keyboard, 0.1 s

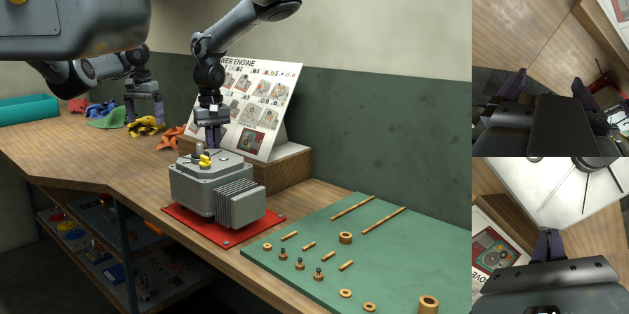R -79 377 1119, 0 100 0, -95 0 -32, 9. L -304 328 1286, 0 100 0, 94 0 -34, 94. Base. Camera 521, -1 34 94, 100 4 0

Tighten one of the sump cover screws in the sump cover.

R> d2 e12 x3
